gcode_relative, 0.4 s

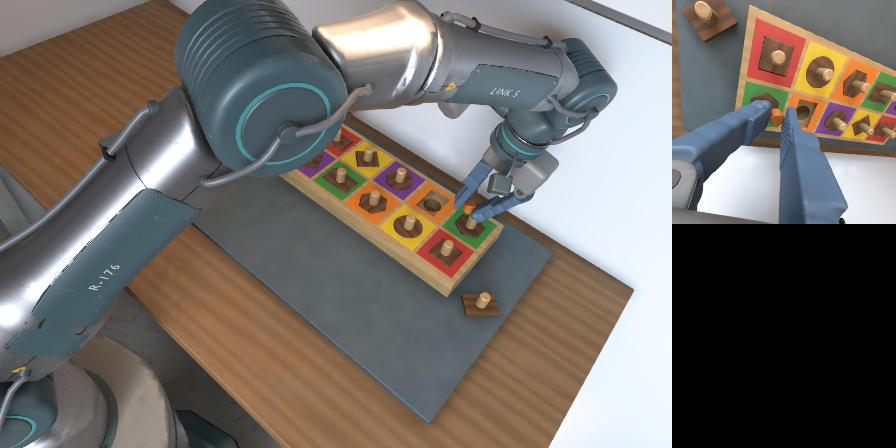R 584 -339 102, 4 21 -98, 21 95 21, 17. Base. Camera 17 -361 659, 58 24 -78, 48 -88 9

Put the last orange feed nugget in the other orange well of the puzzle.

G91 G1 X19.2 Y51.1 Z-31.3 A-1.2 B0.0 C-0.1 S17.0
